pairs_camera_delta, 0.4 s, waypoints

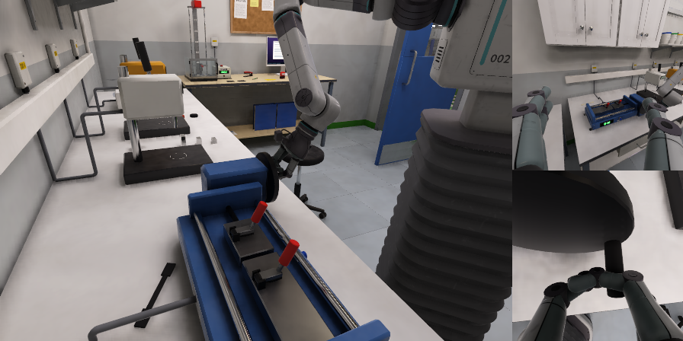R 54 18 824, -52 78 34, -37 -56 74, 0, tips 0 6 132, 12 -19 105, -12 19 148. L 554 -130 222, -100 4 2, 0 -41 91, 126, tips 0 75 145, 12 -74 147, -12 -74 147. Camera 1316, 3 -90 -44

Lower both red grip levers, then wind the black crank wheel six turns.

R: position x=+25 y=+70 z=-37 rotation rx=+0.4 ry=+0.4 rz=+0.0 thumb thumb_x=+0 thumb_y=+12 thumb_z=-8 index index_x=+0 index_y=-7 index_z=+1 middle middle_x=+0 middle_y=-12 middle_z=-3 | L: position x=-2 y=+0 z=+0 rotation rx=+0.0 ry=+0.0 rz=-0.1
